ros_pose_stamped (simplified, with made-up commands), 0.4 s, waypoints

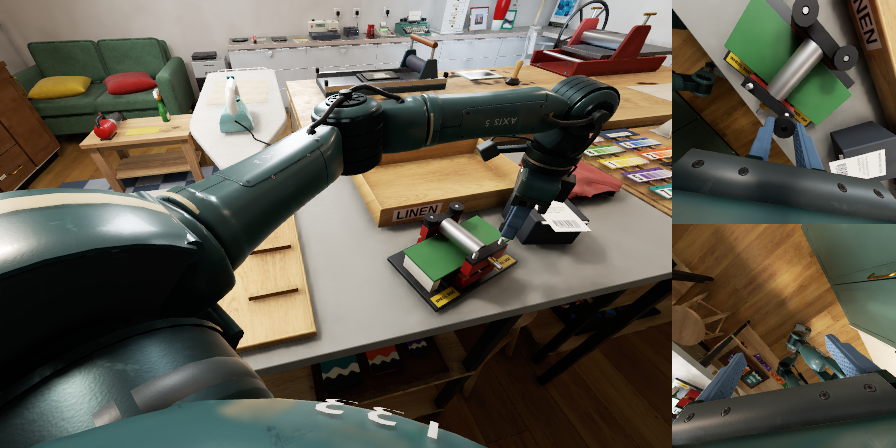R 319 -362 1093, -2 0 -100, -85 -53 2, 110. L 577 65 980, -1 0 -100, 99 16 -1, 27. Base. Head 41 42. Camera 92 55 1320, 56 49 -67, 66 -75 0
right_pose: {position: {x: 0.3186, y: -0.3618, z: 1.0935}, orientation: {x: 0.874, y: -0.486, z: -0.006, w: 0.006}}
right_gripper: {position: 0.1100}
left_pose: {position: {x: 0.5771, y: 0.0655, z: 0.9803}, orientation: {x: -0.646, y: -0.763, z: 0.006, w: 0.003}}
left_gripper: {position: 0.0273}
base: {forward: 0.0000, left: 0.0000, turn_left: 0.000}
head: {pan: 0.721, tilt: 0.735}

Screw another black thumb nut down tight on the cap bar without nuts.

right_pose: {position: {x: 0.3185, y: -0.3622, z: 1.0938}, orientation: {x: 0.874, y: -0.486, z: -0.006, w: 0.005}}
left_pose: {position: {x: 0.5799, y: 0.0653, z: 0.9643}, orientation: {x: -0.516, y: -0.857, z: -0.001, w: 0.001}}
left_gripper: {position: 0.0097}
base: {forward: 0.0000, left: 0.0001, turn_left: 0.000}
